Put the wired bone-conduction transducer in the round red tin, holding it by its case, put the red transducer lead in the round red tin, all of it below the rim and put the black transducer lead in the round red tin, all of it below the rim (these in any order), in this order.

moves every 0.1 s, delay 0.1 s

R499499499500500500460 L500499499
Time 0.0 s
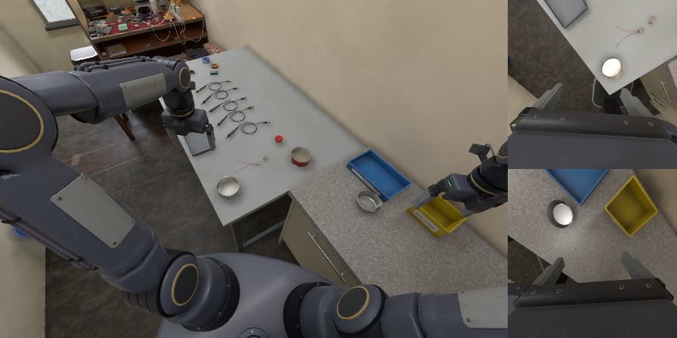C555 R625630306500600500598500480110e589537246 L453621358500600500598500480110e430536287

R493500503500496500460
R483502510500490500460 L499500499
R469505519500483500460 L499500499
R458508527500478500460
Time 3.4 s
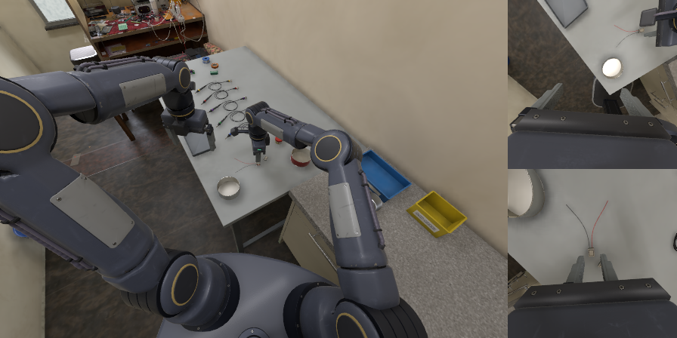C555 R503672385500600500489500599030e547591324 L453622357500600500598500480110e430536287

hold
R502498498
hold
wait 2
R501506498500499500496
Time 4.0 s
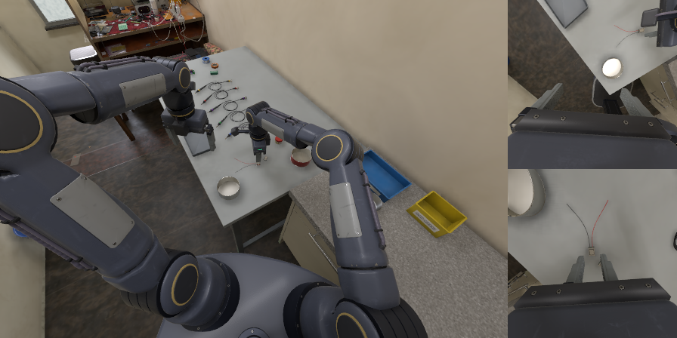C555 R504672385500600500489500599030e547591324 L453622357500600500598500480110e430536287

R501513498
R501517498
R501517498
R501515498
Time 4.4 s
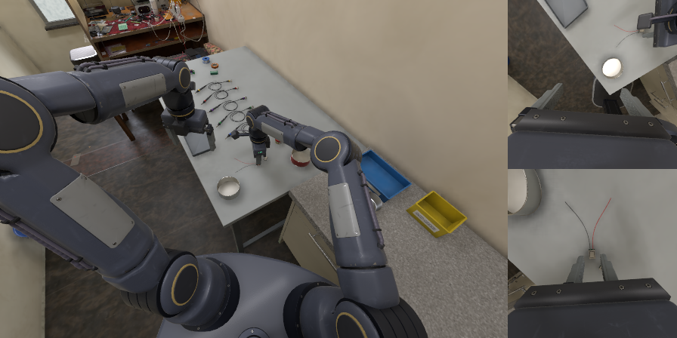C555 R504676385500600500488500599026e547593324 L453622357500600500598500480110e430536287

R501510499
R501507499
R501504499
R501501499
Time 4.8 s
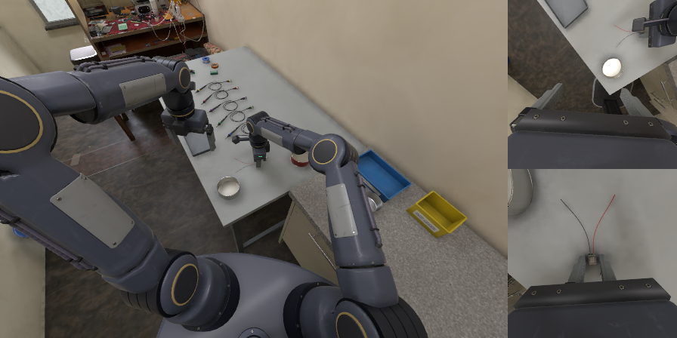C555 R504682385500600500488500599026e547596325 L453622357500600500598500480110e430536287

R500500499
R500499499500500501484
R501499499
hold
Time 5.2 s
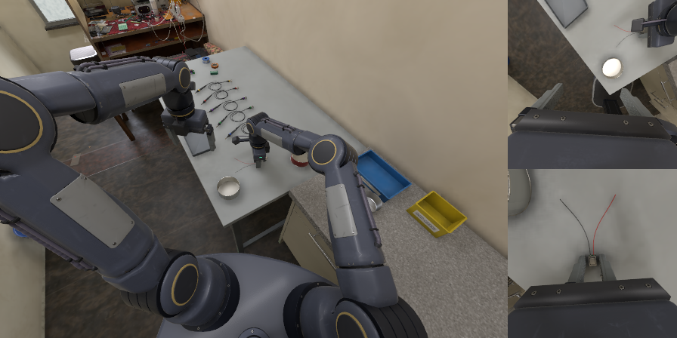C555 R504683385500600500488500599026e547596325 L453622357500600500598500480110e430536287

hold
hold
hold
R500499499500500500496
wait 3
R502488499
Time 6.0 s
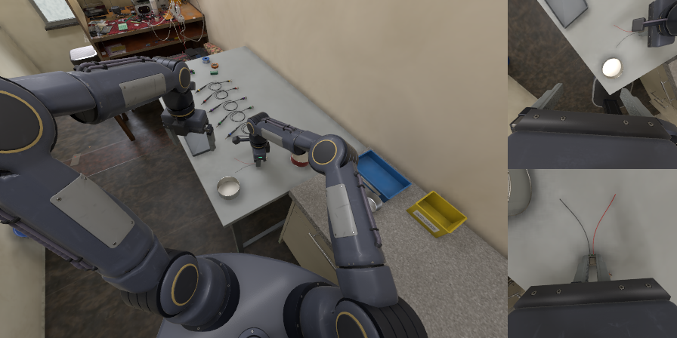C555 R504683385500600500488500599013e547596325 L453622357500600500598500480110e430536287

R506476499e508489498
R517467501e516484497
R530467503
R541474505
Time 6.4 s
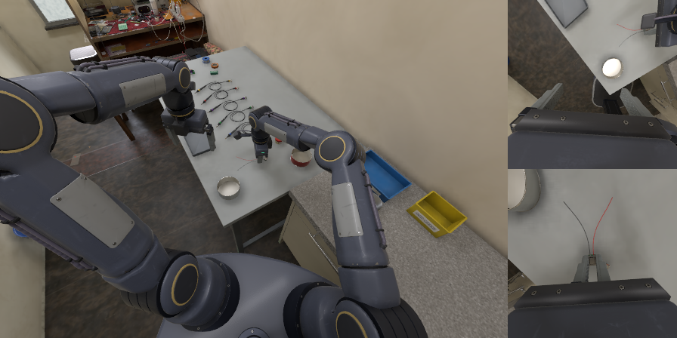C555 R507674385500600500488500599013e551592324 L453622357500600500598500480110e430536287

R547487505
R552494506
R551498506
R552500506
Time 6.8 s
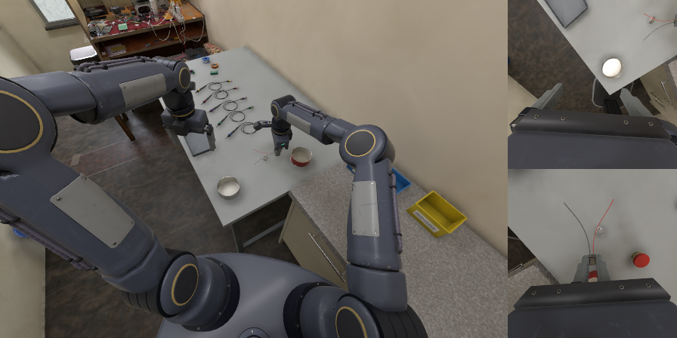C555 R526667388499600500488500599013e563586322 L453622357500600499598500480110e430536287

R551501506
R542501505
R534500504
R524500502
